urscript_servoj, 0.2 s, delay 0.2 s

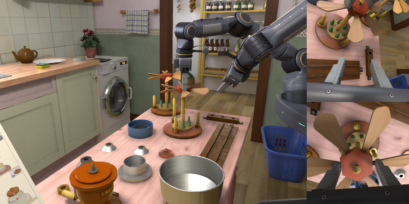R joints -6 59 26 48 -42 87 -147, 627 -94 215, 0 -1 -100, 9 100 -1, 67. L joints -31 30 -26 104 -127 -43 122, 495 15 238, 23 -67 -70, -51 -70 50, 48. Torso joints 513. Base. Camera 831 951 482, -7 -95 -31, -100 7 -1
servoj([-0.0971, 1.0252, 0.4606, 0.8296, -0.7304, 1.5145, -2.5634]) # right
rq_move(100) # right
servoj([-0.5404, 0.5156, -0.4578, 1.8204, -2.2191, -0.7490, 2.1355]) # left
rq_move(144) # left
set_torso([0.513])
set_base([0.000, 0.000, 0.0000])

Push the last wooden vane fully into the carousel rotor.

servoj([-0.1109, 1.0131, 0.4628, 0.7991, -0.7242, 1.5547, -2.5734]) # right
rq_move(101) # right
set_base([0.000, 0.000, 0.0002])
